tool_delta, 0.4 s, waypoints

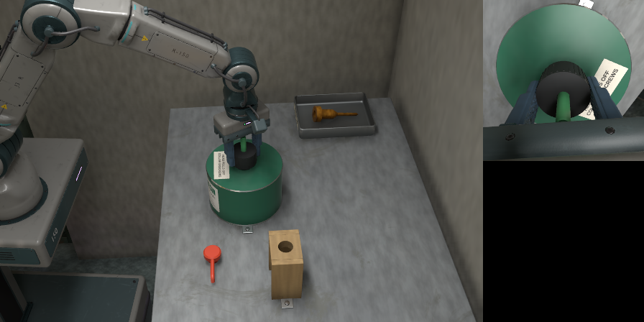R -25 852 941, 1 100 0, -87 1 -50, 54. Camera 993, -2 68 73, 100 3 0

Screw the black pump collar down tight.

R503500501499500608490
